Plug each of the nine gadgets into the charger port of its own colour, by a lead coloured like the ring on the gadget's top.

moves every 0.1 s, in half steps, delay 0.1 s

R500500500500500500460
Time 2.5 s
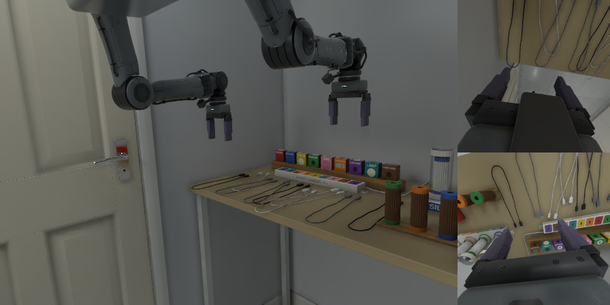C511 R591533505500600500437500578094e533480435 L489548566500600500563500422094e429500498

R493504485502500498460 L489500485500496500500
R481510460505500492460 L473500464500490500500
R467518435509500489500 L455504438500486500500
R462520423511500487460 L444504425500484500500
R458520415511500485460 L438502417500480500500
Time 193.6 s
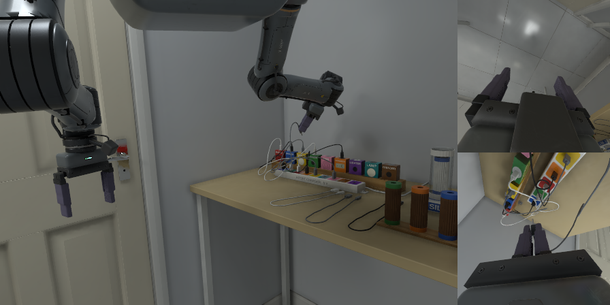C511 R572544582458580543474535410011e529496502 L417564430500600500561500579094e444493345

R556508498479532542500
R558512498479530541500
R568522497481524533500
R576538498486518523500
R572558498493510512500
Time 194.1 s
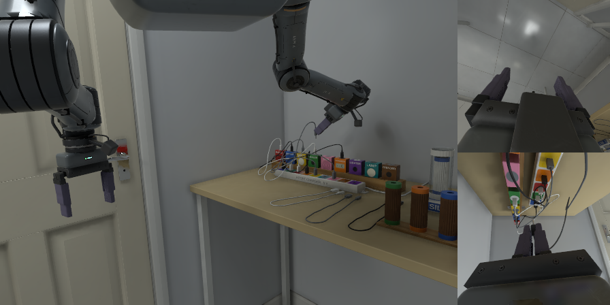C511 R589549582442569542444503417011e548491509 L417564430501600500561500579094e444493345

R556572500
R534566501e576494474
R516550501e550492482
R502530502
hold
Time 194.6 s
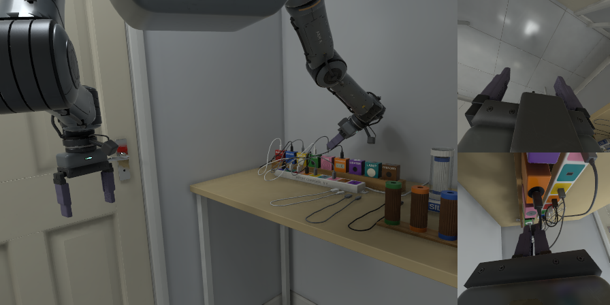C511 R599564582440568543441499419011e573489503 L417564430501600500561500579094e444493345

hold
hold
hold
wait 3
R500504502
R500508502
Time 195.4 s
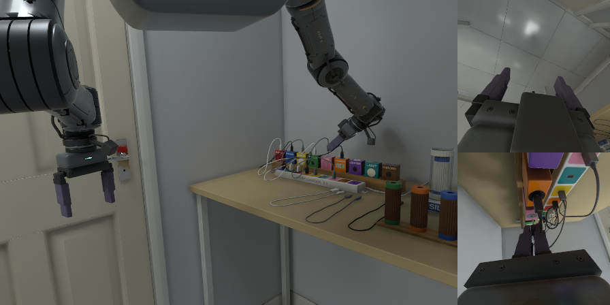C511 R599565582441568543441500419011e573489502 L417564430500600500561500579094e444493345

R500510500
R500510500
R498510498
R498508498
R496510498
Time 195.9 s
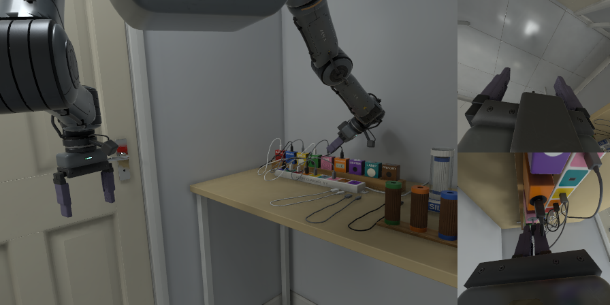C511 R599567582441568543441500419011e576488502 L417564430500600500561500579094e444493345

R494514496498502500500
R490516493
R490518493
R490520493
R489522491496498500500
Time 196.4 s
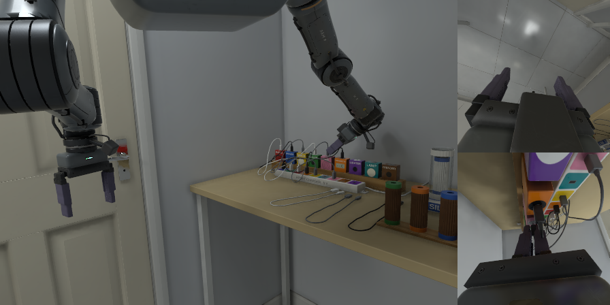C511 R599569582442569543440500420011e576488501 L417564430501600500561500579094e444493345

R489524491
R489524491
hold
R487522491496500500500
R492514495498500500500
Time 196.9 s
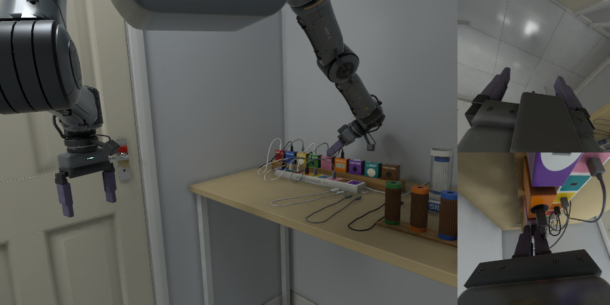C511 R599570582441568543441500419011e580486500 L417564430501600500561500579094e444493345

R498504498
R498502500500500498500
hold
hold
hold
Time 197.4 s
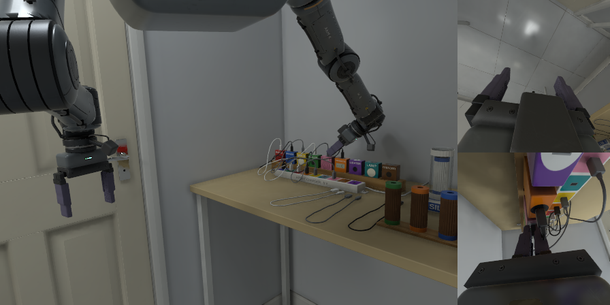C511 R599570582441568543441500419011e581485501 L417564430500600500561500579094e444493345

R500502498500500500516
hold
hold
hold
R498502500
hold
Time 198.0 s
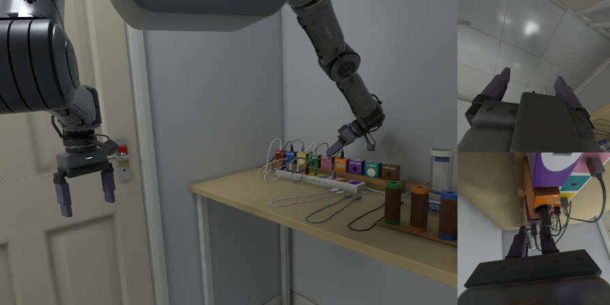C511 R599570582441568543441500419027e581485501 L417564430500600500561500579094e444493345

R500498498
R511480489
R520462477500502496500
R522462470503504484500
R514468469506506472500
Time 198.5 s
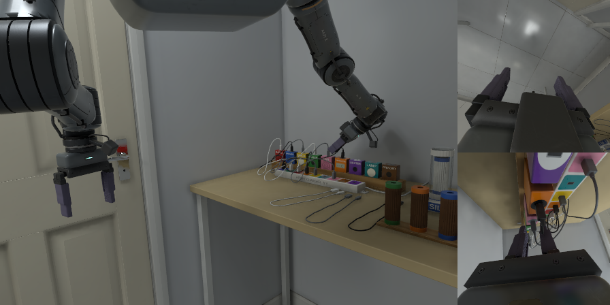C511 R601566580442569543440501420027e575489501 L417564430500600500561500579094e443493345

R511472467505508466500e408542491
R509476459503512460500e408544475
R512482449504514452500
R506486442500512448500
R507488438496510446500
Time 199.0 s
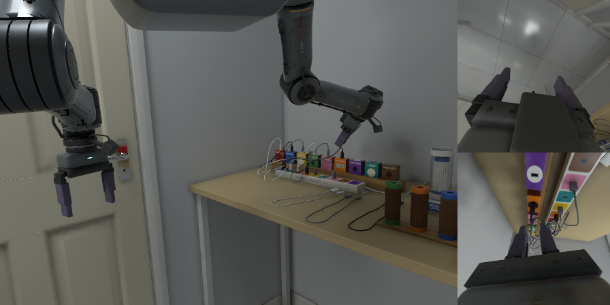C511 R605559569473582550438525426027e549502495 L417564430500600500561500579094e443493345

R511488435494510445500
R509492429492508447500e506550322
R506496424488504449500e536528318
R506496420484500451500e574502323
R508500416480496452500e619472339
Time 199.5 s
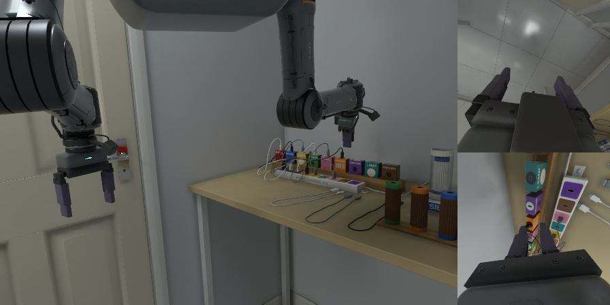C511 R608556550521588544451548427027e545516454 L417564430500600500561500579094e443493345

R509504414477490454500
R507510414475486458500
R507514414475480462500
R506520416473476464500e646396483
R506524420473472466500
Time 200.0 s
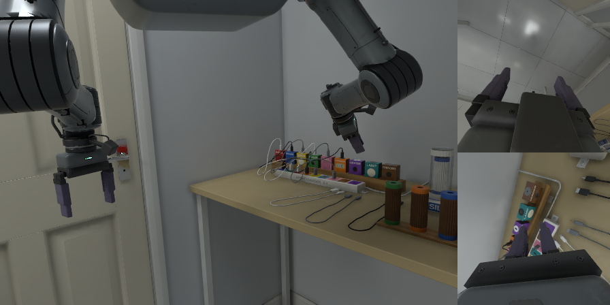C511 R610557527552579531481546413027e586498423 L417564430501600500561500579094e444493345

R506530428474468468500
R507534432474464468500
R507540440476462470500e559440593
R508544444478460472500e526474582
R506552448480458474500
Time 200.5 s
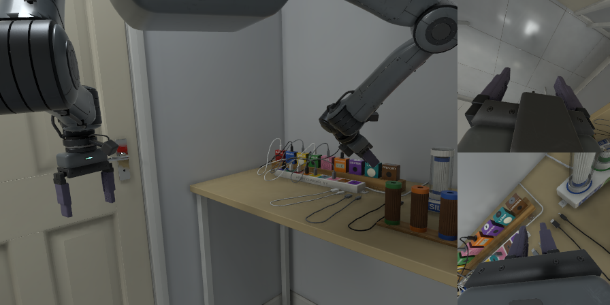C511 R612565508566568532522524405027e614473439 L417564430501600500561500579094e444493345

R508558454482456475500
R505564464486460477500
R502568472491466481500
R501562482495478490500
R503548490
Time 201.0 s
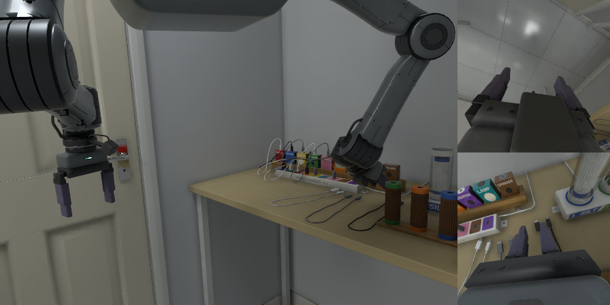C511 R614582497565558549559502419027e610481445 L417564430500600500561500579094e443493345

R502528498
R500510500
hold
hold
hold
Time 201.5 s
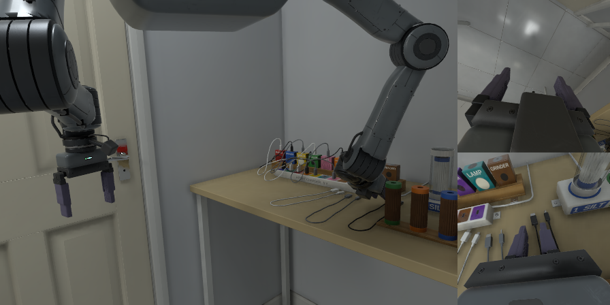C511 R614588496564558550561500421027e607485443 L417564430500600500561500579094e444493345

hold
R519504513
R536508525
R538512527500502500500
R529516520
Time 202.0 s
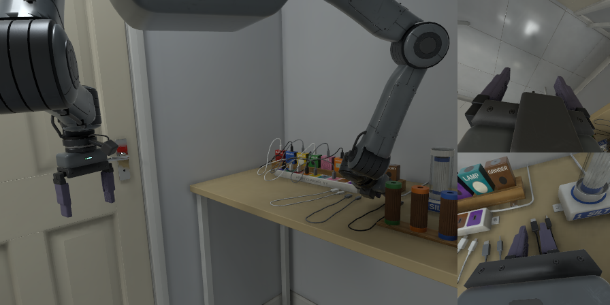C511 R619589500565557550561500421027e608484444 L417564430501600500561500579094e444493345

R515520511
R508516507
R502510504
hold
hold
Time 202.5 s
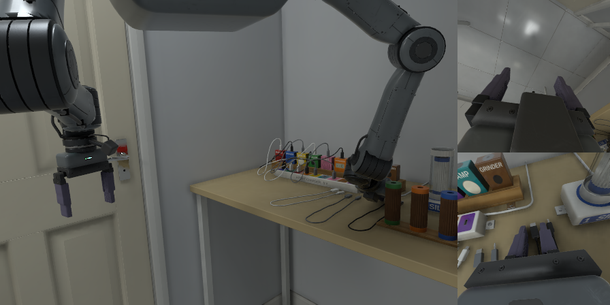C511 R622593502565558550561501420027e606485445 L417564430500600500561500579094e444493345

hold
R500500500500500500473
hold
hold
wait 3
R500484500
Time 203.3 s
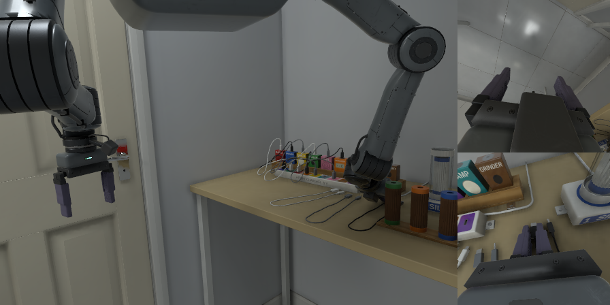C511 R622593502565558550561501420015e606485445 L417564430500600500561500579094e444493345

R496454502
R491422513
R482398529500500498500
R474396546502510504500
R467414560503524514500
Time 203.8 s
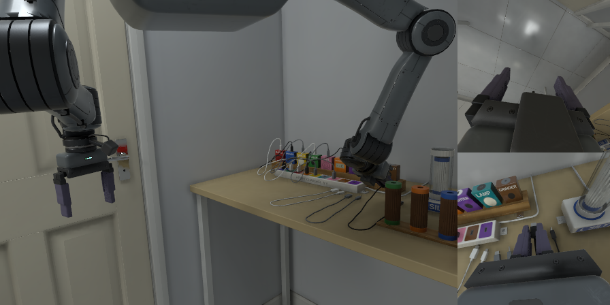C511 R620578505565558550561500421015e614474449 L417564430501600500561500579094e444493345

R461436569504536522500
R458454573506544527500
R463468569510548529500
R465478566514548531500
R467486568516546533500
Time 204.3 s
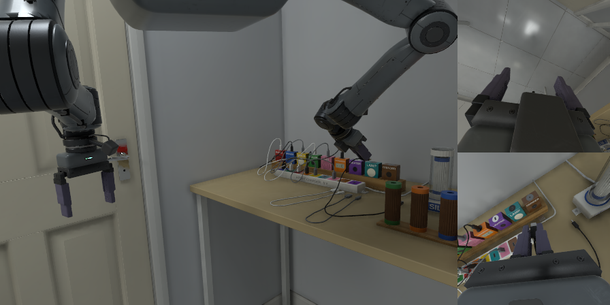C511 R610562523565569530529514405015e613476443 L417564430500600500561500579094e443493345

R467492568517542535500
R467496564519540540500
R467500558521538542500
R470502554523534544500
R472502552523532546500
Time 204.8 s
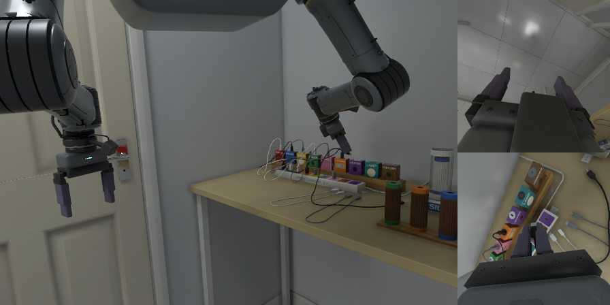C511 R601560540546586519481531407015e580506440 L417564430500600500561500579094e443493345

R476506546522528548500
R479508542522526550500
R481512537520524552500
R483514533516520553500
R486522529514518553500
